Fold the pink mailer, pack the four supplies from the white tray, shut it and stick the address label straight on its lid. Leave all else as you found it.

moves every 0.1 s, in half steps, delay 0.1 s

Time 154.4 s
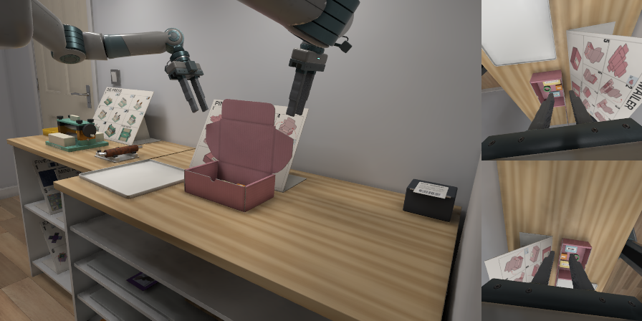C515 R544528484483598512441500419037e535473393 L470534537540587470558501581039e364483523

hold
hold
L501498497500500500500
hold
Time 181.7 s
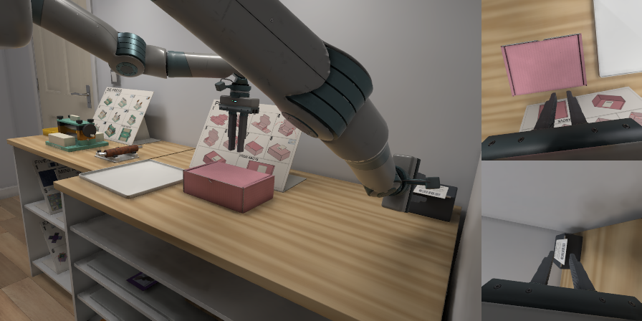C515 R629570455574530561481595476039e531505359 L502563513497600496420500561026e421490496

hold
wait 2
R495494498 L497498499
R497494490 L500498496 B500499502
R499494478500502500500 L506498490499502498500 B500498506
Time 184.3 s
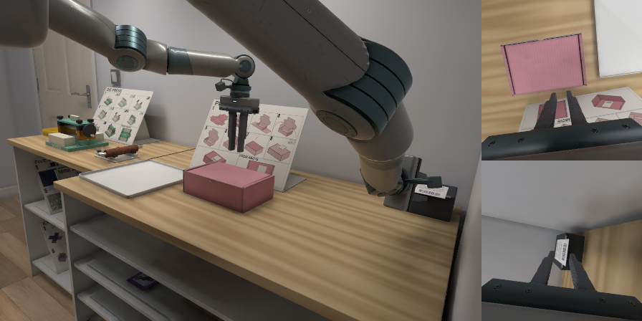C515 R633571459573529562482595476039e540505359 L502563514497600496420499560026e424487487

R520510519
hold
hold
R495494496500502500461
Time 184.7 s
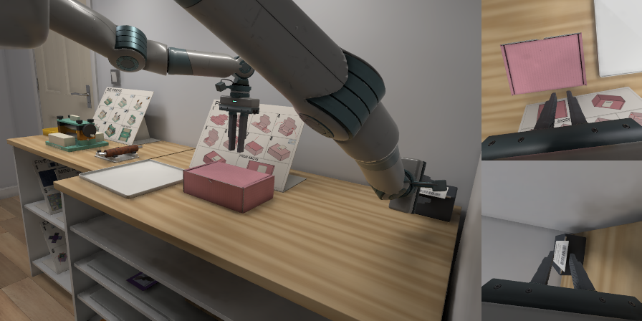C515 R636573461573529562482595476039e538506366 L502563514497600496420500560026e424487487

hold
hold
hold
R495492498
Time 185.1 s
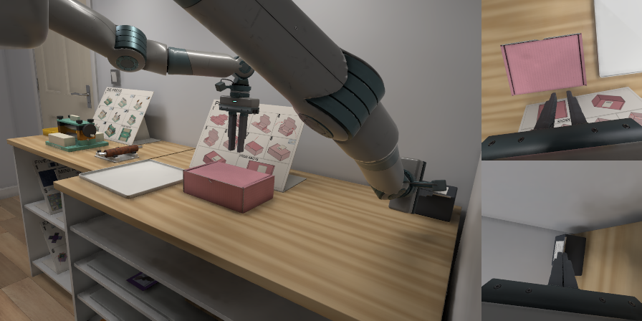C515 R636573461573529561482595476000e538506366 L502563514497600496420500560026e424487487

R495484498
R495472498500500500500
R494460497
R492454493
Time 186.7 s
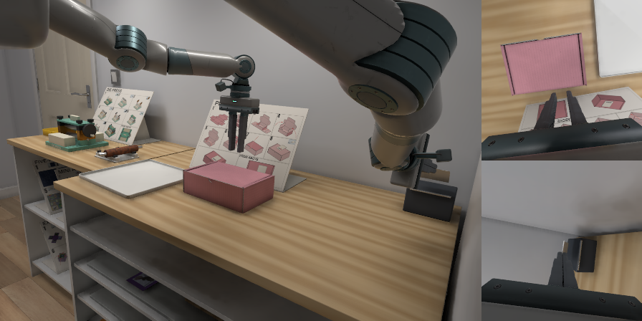C515 R632555455573529561482595476000e547495347 L502563514497600496420500560026e424487487

hold
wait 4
R497498499
hold
hold
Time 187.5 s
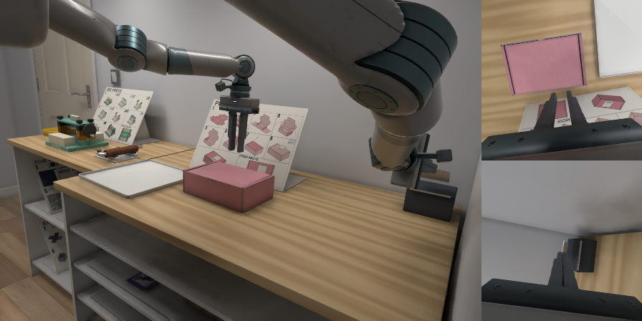C515 R632556455573529561482595476000e547495347 L502563514497600496420500560026e424487487

hold
R456496508
R416496514e501498493
R382496522
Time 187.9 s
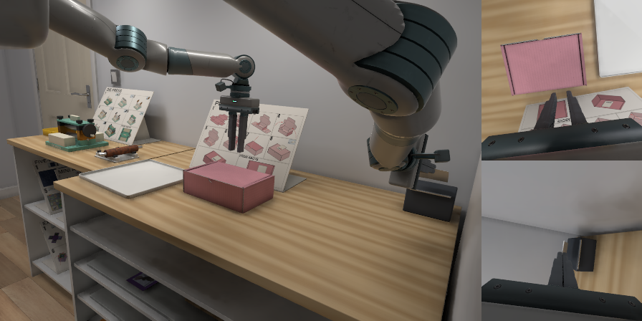C515 R627556456573529562482595476000e547495346 L502563514496600496420499560026e424487487

R373496522
R373498522
R373498522
R374496524
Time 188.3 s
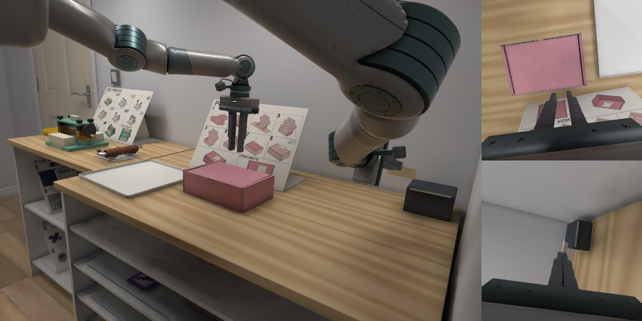C515 R606556460573529561482595476000e546496344 L502563514497600496420500560026e424486487

R372496525e486526517
R372496525500502500500e484528525
R372498525e480532529
R373498522e476538531
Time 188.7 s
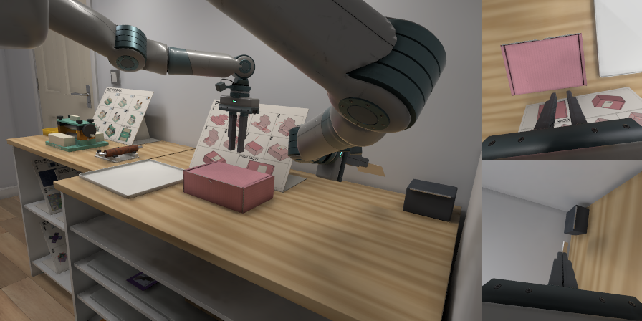C515 R585555465574530561482595476000e544501346 L502563514497600496420500560026e424486487

R373498522e473542533
R373498522501500497500e468544538
R374498524e464544543
R374498524e462546546
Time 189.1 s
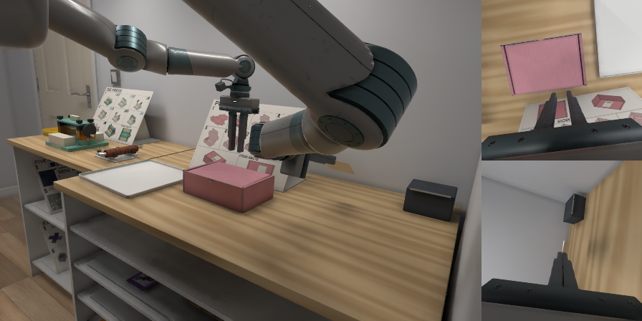C515 R564556469574529561482595476000e539507351 L502563514497600496420500560026e424486487

R373498522e456548549
R371498523e453550551
R372496525500502500500e448550554
R371498523e442550557
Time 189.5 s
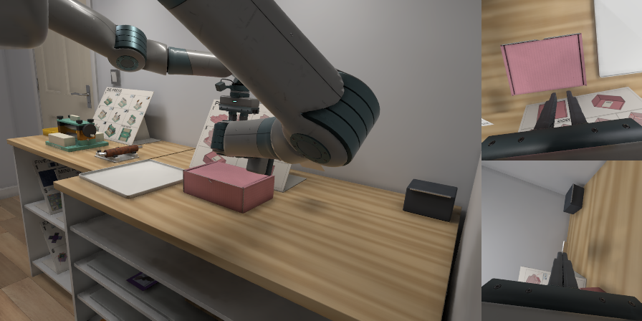C515 R544556473574529561482595476000e532515359 L502563514497600496420500560026e424486487

R371498523e439548559
R373498522e436546558
R374496524e433544560
R374496524e428544560
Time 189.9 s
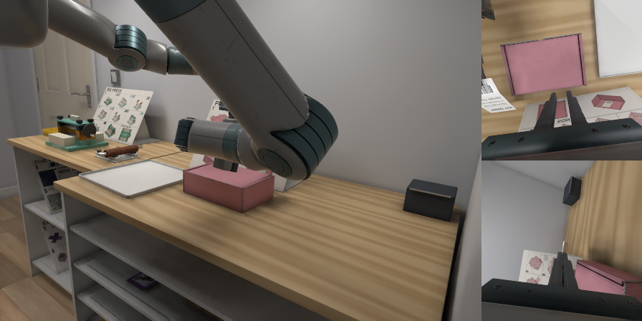C515 R523556477574529560482595476000e521523368 L502563514497600496420500560026e424486487

R373498522e422542561
R373498522e417538561
R379498521502502499500e418534559
R413498516
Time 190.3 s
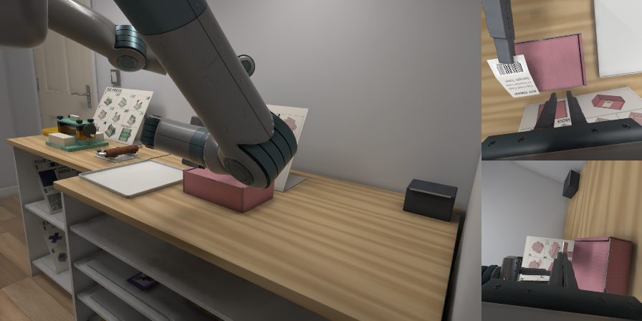C515 R502556481575529560482595476000e508530378 L502563514497600496420500560026e424486487

R452498508
hold
hold
R499498498500498500500
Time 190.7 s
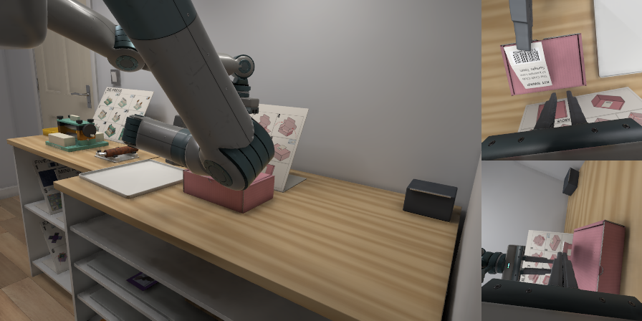C515 R496556482575529560482596477000e504532381 L502563514497600496420500560026e424486487

hold
hold
hold
hold
R499500498
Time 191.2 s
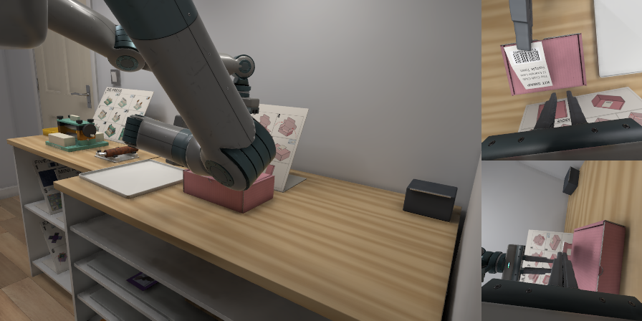C515 R496556482575529560482596477000e504532381 L502563514497600496420500560026e424486487

R501500497
hold
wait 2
R500510500
R500520500
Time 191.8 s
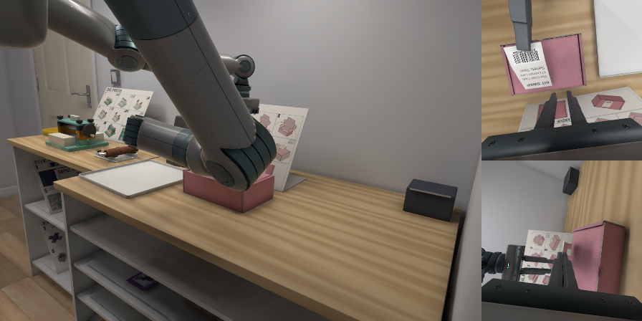C515 R497556482575529560482596477000e505532380 L502563514497600496420500560026e424486487

R500528500
R497528499
R495528498498500501500
R493528495495500503500
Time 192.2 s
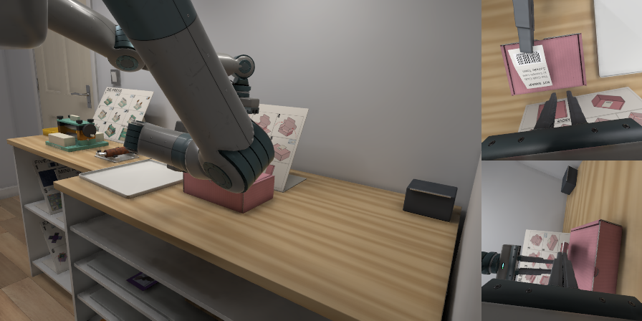C515 R497560482575529560482596477000e503533379 L502563514497600496420500560026e424486487

R492528493492500507500
R491528489489498509500 L498498492
R491528489483498511500 L508504466
R491526489480500513500 L520512437
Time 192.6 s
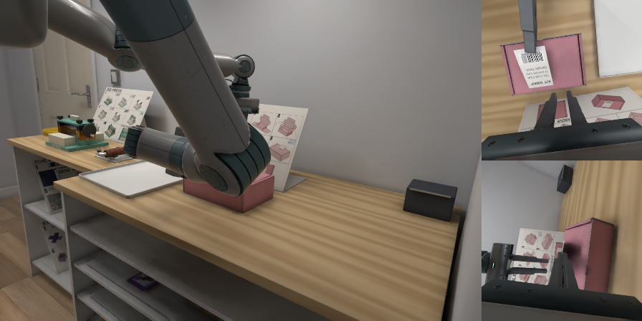C515 R496566481573534559479594472000e502534378 L502563513497600496420500560026e424487487

R493526492474500519500e505492513 L528522414
R494526494470500521500e507490517 L529528408
R498516496477500517500e509490516 L519540428
L510550451
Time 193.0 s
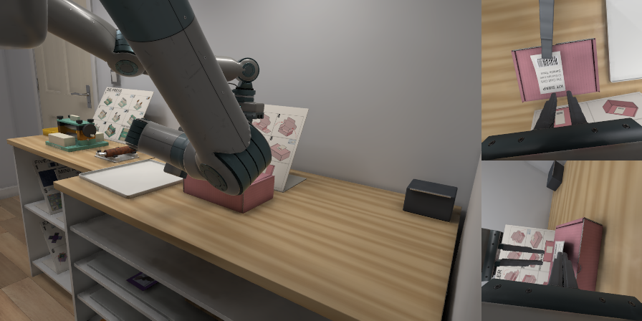C515 R495570480569549553470586459000e503532380 L507567500497600496420499560026e427491481

R497502499 L502548478
R498498501500500500519 L498538492499500498500
R500490504
R503484505 L496508497
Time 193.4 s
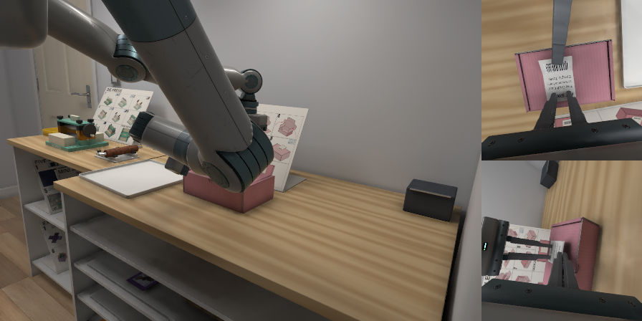C515 R495571480568553551467584456019e504532380 L508574496497600496420500560026e428494477

R504484507
R501490502
R492496490
R484498479
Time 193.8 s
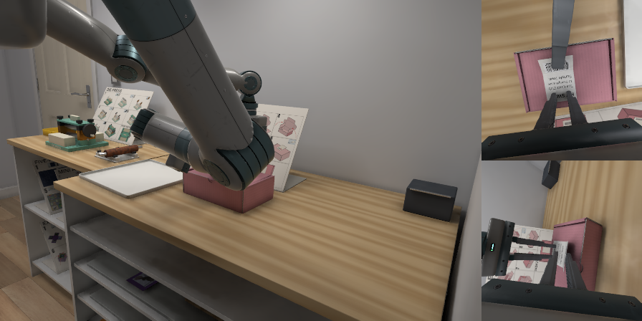C515 R496569481568553551467584456019e504532381 L508575496497600496420500560026e428494477

R476498470
R474498466
R466498455
R458504445
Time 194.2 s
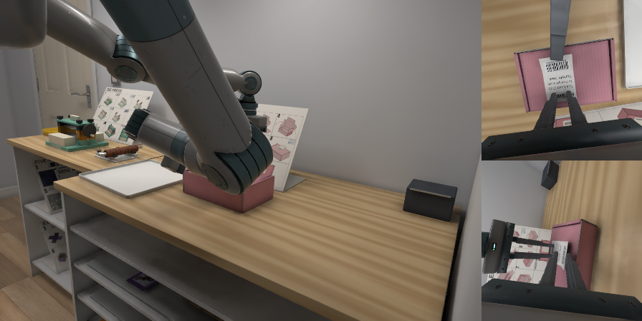C515 R492569475568553551467584456019e503534378 L508575496497600496420500560026e428494477

R460522444e485516472
R469548453e483516473
R485568472e486514478
R496578489e484512484
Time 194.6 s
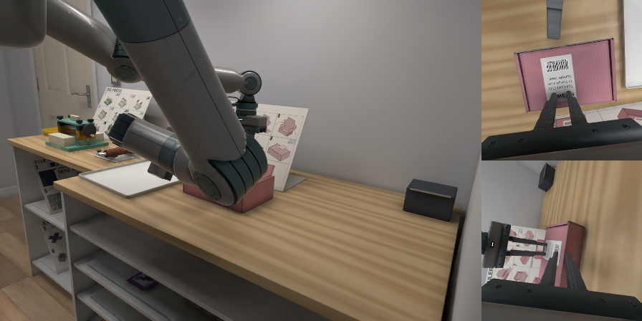C515 R486573468568553551468584456019e500536373 L508575496497600496420500560026e428494477

R508558507
R514532517 L494504497
R511512517 L485504485
L476506472
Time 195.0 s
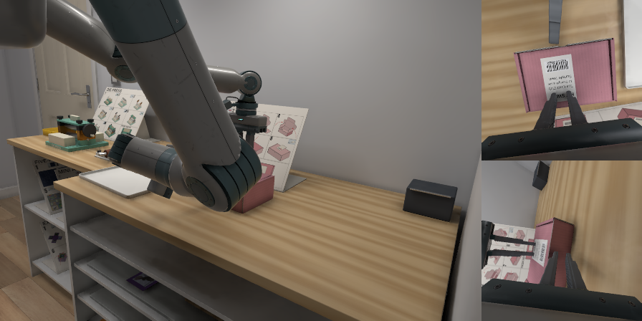C515 R488583469568552551468584457019e499537372 L508575496497600496420500560026e428494478

R502498504 L466506459
R501498502 L462506452
L462506452
L462506452
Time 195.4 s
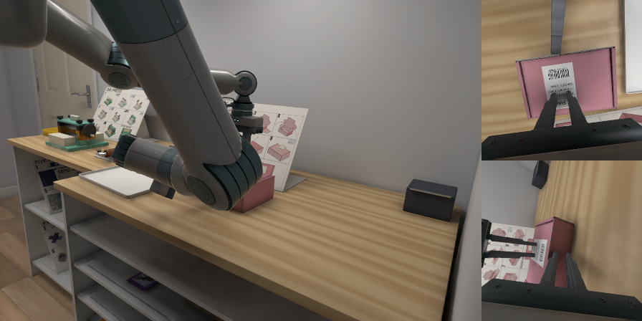C515 R488583469568553551468584456019e499537372 L503575490498600497420500560026e420501480

L462506452
L462506452e469524506
L463506454
L465506458
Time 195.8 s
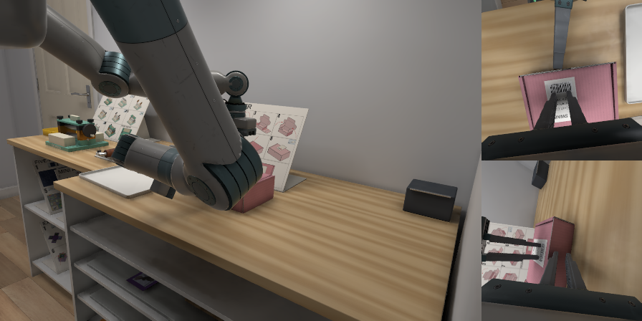C515 R488583469568553551468584456019e499537373 L499575483498600497420500560026e414506481

L474504469
hold
L490504490
hold
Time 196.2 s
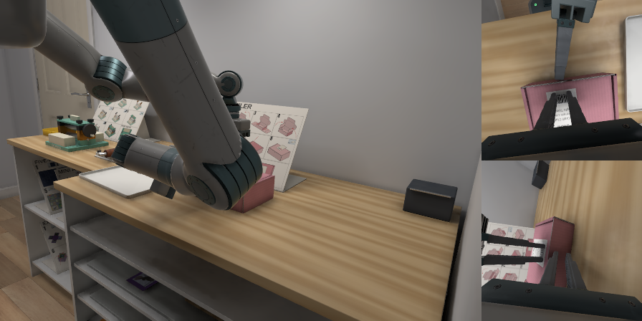C515 R488583469568553551467584456019e499537373 L495575479498600497420500560026e412508482

hold
hold
R483496473 L495468498
R471490447500500500511 L492432502498500501509
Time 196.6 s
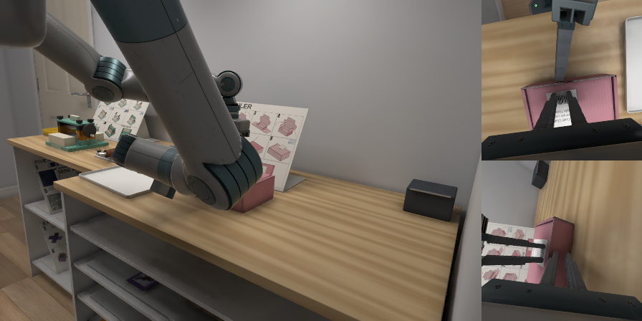C515 R488583469568553551468584457019e499537372 L495575479497600496420500560026e411508482

R481470424 L481400520
R507448418500500500522e538492449 L466392537500500500522
R535430423e561478448 L446400559e461452570
R553422430499502498512e569470451 L435410577498500501514e447434586
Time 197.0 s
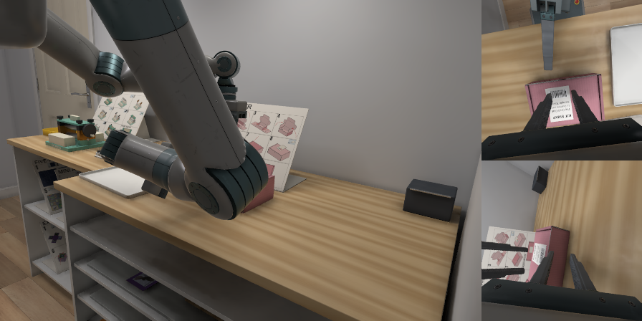C515 R487576456567553552467584456041e503537363 L490559484498600496420500560050e408503489

R562418434e571464450 L426416586e437418597
R563416436499502498511 L427424583e436418588
R564416433e559468433 L446444559
R558420436e545474428
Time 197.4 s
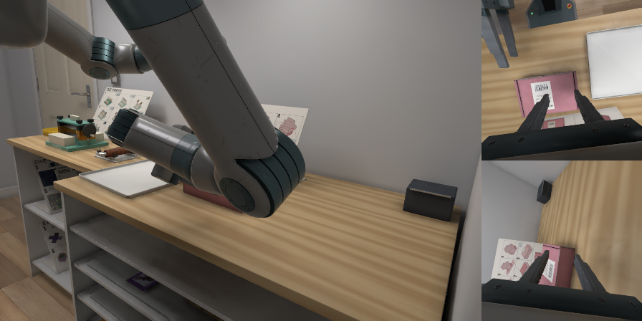C515 R498563446567553551467583456064e515531354 L480546498498600496420501560064e397491504

R542442452e527484442
R524468473502500499500 L497496499
hold
hold
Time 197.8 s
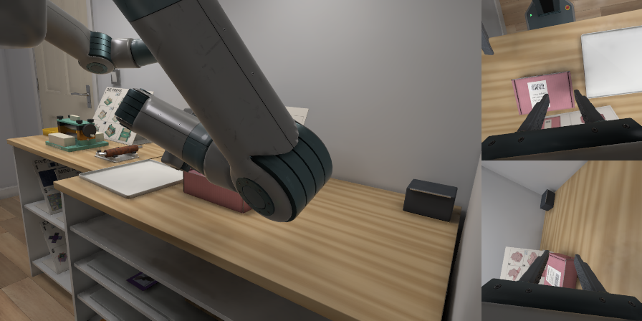C515 R504555439567553551467584456064e518528346 L479545499497600495420500560064e396490505

hold
hold
R496498497
hold
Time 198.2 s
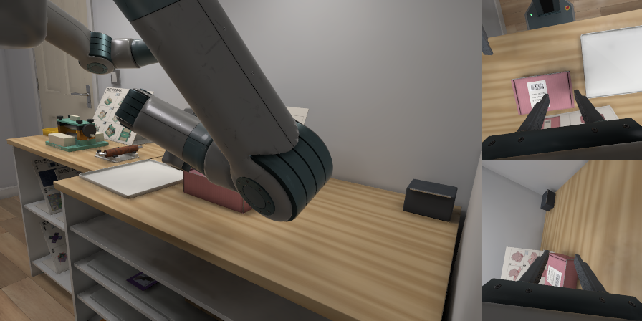C515 R503555440568553551467584456064e518528346 L478545499497600495420500560064e396490505

hold
hold
hold
hold
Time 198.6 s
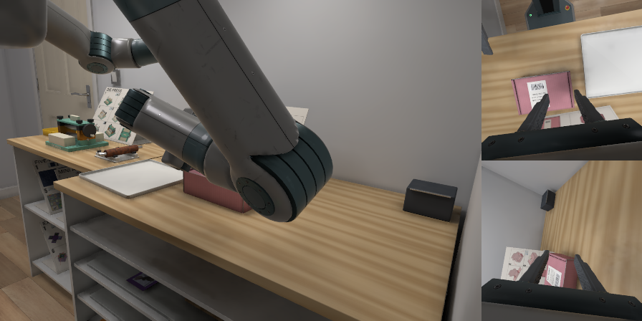C515 R503555439568553551467584456064e518528346 L478545499497600495420500560064e396490505

hold
hold
hold
hold
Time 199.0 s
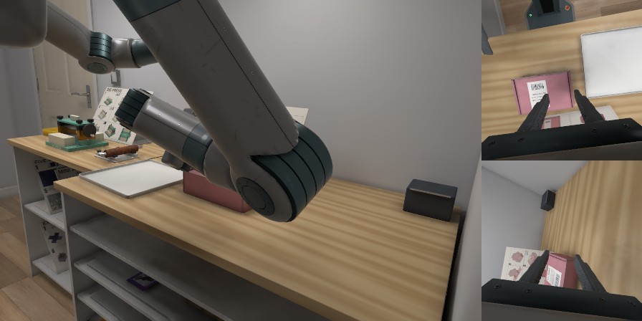C515 R503555439568553551467584456064e518528346 L478545499497600495420500560064e396490505

done
